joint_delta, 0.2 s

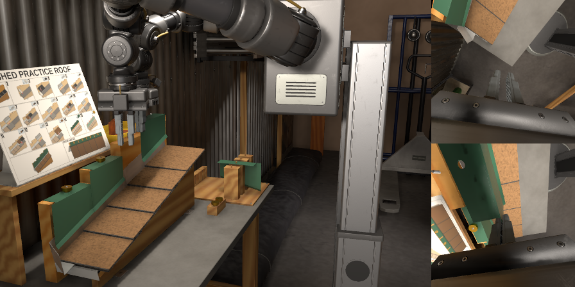R joints 103 -2 -112 80 -70 17 87, 543 -12 376, 0 0 -100, -100 8 0, 1. L joints 116 44 -118 125 -72 10 -87, 440 300 414, 0 0 -100, -96 -26 0, 14. Torso joints 924. Base. Camera -22 1237 652, 24 -94 -24, -97 -25 -1

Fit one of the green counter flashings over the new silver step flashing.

R494495490475503504481499 L500501500500500500499500
